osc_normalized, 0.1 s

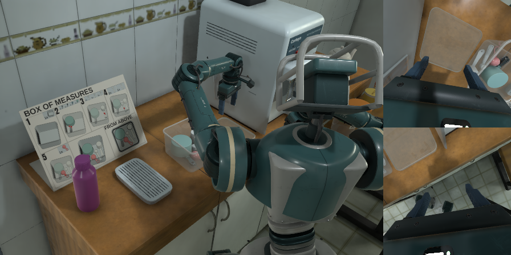R 396 -116 138, 31 14 -94, 43 -90 1, 86. L 561 109 145, -1 -2 -100, -76 65 -1, 86. Base. Camera -682 409 956, 80 -10 -59, -8 -99 6

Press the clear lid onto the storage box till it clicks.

[0.042, 0.104, -0.060, -0.033, 0.061, 0.046, -0.56, 0.076, 0.077, -0.075, 0.006, 0.000, -0.038, -0.56, 0.000, 0.000, 0.000]
